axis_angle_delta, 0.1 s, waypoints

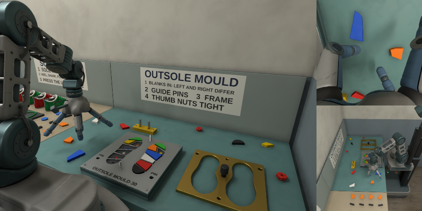R 365 294 71, -1 -1 -100, 69 72 -1, 60, tips 0 -39 158, 124 0 138, 0 39 158, -124 0 138. Base. Camera -133 -315 450, 84 42 -34, 44 -90 0

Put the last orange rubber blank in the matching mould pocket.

position: 0.6 7.4 -1.4; rotation: 0.05 -0.04 -1.00 8.9; gripper: 6.0; thumb: 0.0 0.0 0.0; index: -0.1 0.0 0.2; middle: 0.0 0.0 0.0; ring: 0.0 0.0 0.0
base: 0.0 0.0 0.0
